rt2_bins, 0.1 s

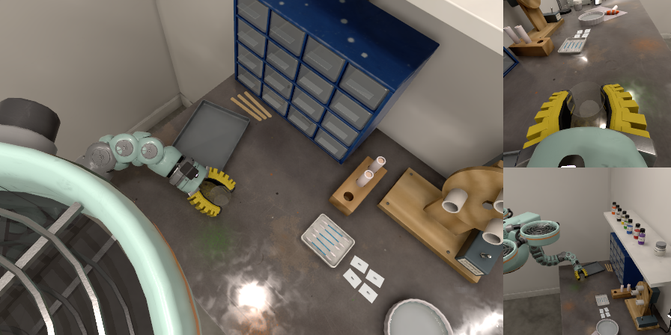R 390 -363 55, -43 -79 -43, -88 48 0, 41. Camera 171 -402 699, 42 -4 -91, -1 -100 4

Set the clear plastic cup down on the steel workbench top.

0 126 128 124 128 128 128 151
